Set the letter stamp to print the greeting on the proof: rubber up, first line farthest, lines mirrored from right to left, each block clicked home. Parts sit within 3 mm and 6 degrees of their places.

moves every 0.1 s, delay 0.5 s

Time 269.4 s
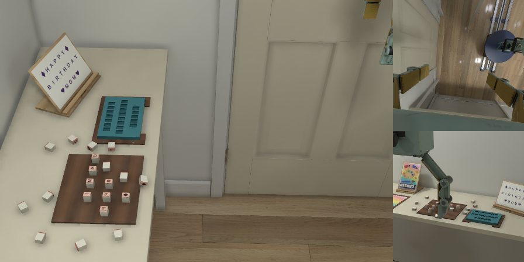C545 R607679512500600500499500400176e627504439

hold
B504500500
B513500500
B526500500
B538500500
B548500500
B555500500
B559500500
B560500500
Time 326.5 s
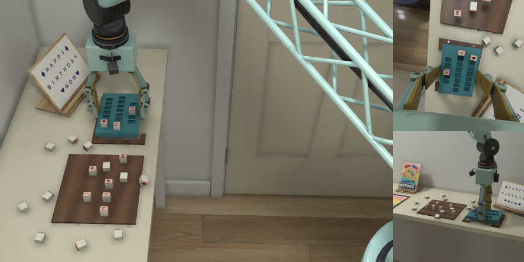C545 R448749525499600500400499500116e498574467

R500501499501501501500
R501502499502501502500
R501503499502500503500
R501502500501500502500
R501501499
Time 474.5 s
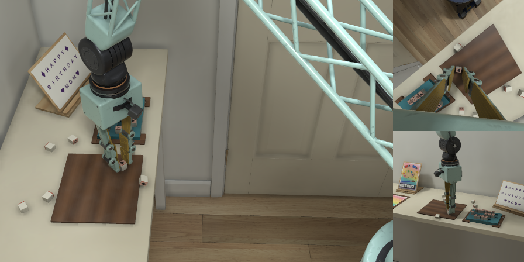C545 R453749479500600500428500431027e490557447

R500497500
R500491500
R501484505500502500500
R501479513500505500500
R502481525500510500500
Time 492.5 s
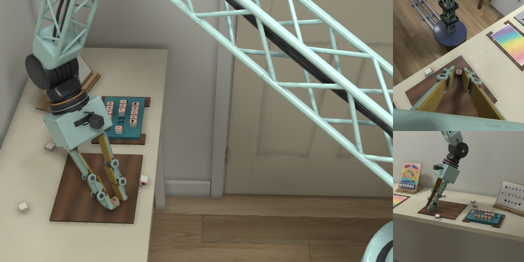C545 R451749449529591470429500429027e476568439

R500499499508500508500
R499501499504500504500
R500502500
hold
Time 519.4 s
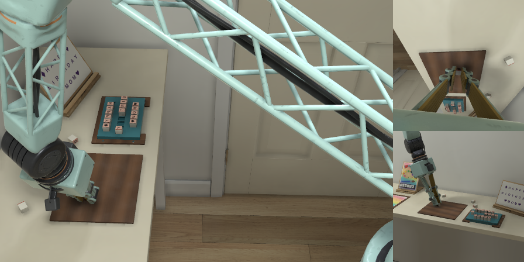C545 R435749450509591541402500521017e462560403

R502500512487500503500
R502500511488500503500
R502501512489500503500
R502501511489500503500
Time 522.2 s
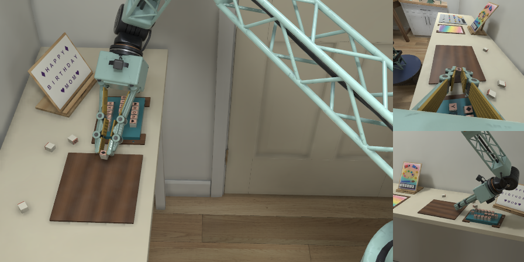C545 R443748489482560422402500522017e504612487

R500504500500500500510
hold
hold
hold
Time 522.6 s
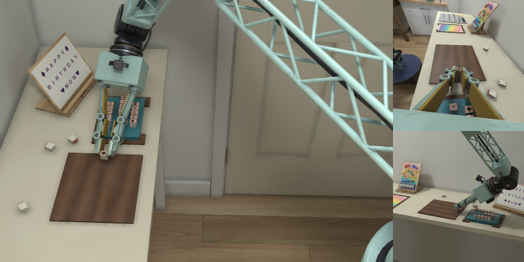C545 R443749489483561422402500522017e504613487

hold
R500500499503500499500
R500499499507500499500
R500498499512500498500
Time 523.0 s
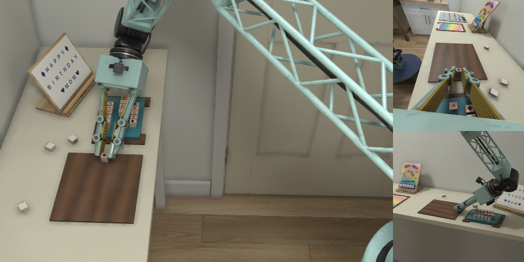C545 R443750489483560422402500522027e504614487

R500498499516500496500
R500497499518499495500
R499497499518499495500
R499496499519499495500
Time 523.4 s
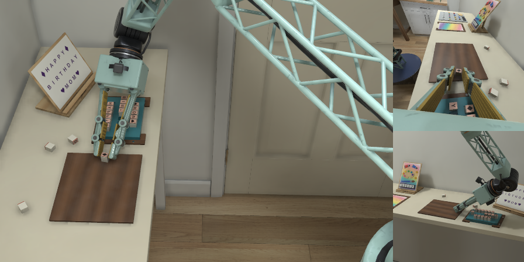C545 R443750489483562423402500522027e504613487

R500496498519499495500
R500497498519499495500
R499499499519500495500
R499499498519500495500
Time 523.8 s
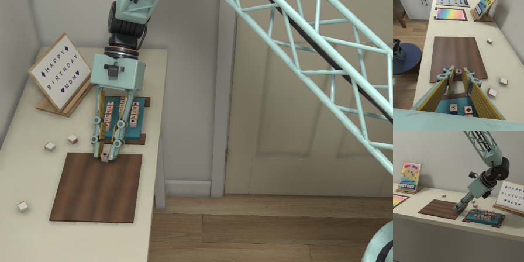C545 R443750488485576437403500522027e501595480

R500498498519499495500
R500498499519499495500
R499499498518500495500
R499499498515500496500
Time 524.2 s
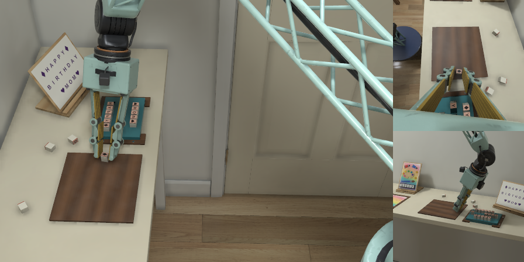C545 R443749487490591459402500522027e497578468

R499500499511500497500
R499500500506500498500
R499502500
R500502500
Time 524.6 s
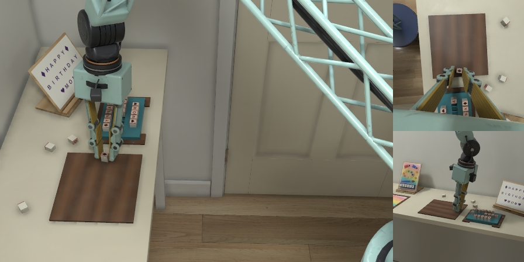C545 R443748487496599487402499522027e490564453

hold
hold
hold
R500500500500499499500
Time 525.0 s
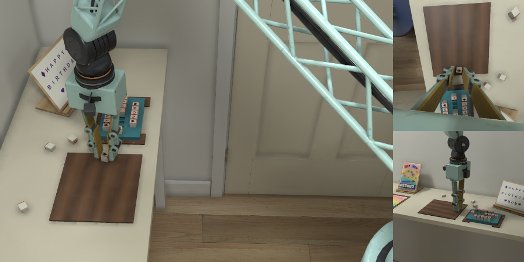C545 R442748486499600500402499522027e488561448

R500500501
R499500501500498500500
R500500501
hold
hold
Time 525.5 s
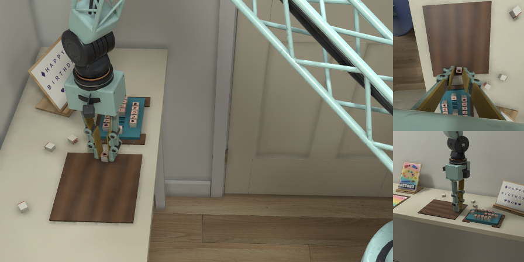C545 R442749486500600500402500522027e487562448

R500500500500500500482
hold
hold
hold
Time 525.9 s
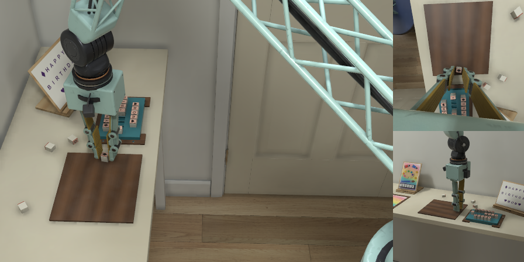C545 R442749487500600500402500520027e487562448

hold
hold
R500499500
R500493500
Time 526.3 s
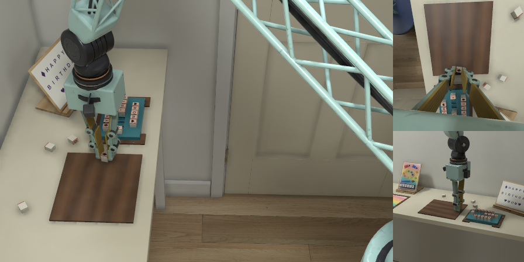C545 R442749487500600500402500520017e487562448

R500487502
R500481510500499500500
R499480522500498500500
R498486537499496500500
R498495548499495499500
R497501553500495500500
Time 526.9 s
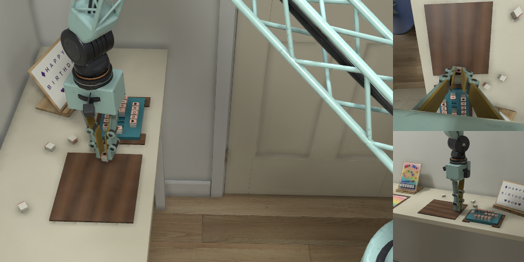C545 R442747487500600500402500520017e488560447

R497501554501495501500
R497501554502495501500
R498502553502495501500
R497501553503495501500
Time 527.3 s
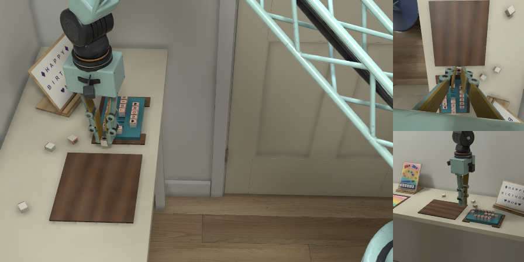C545 R442740498500600500401500515017e492561453

R497501551503495501500
R498503537502496501500
R499506521
R499508508
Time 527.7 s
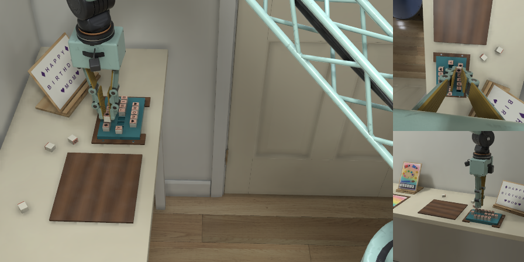C545 R440740521501600498400501508017e496572464

R499510502
R500509500
R500506499
R500504499
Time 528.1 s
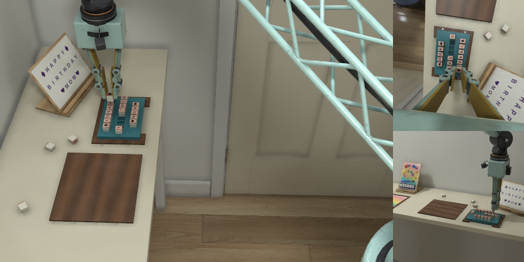C545 R440741539501600498400501501017e498581471

R500503500
hold
hold
hold
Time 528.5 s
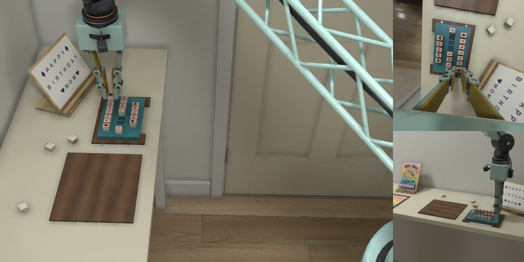C545 R440744540500600500400500501017e497583472

R500502499
R500504499
R499504499
R499503500
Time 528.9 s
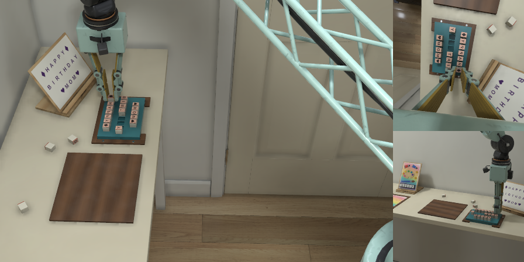C545 R440745540500600500400500501017e497584472

R500502500
R501501499
hold
R501501500
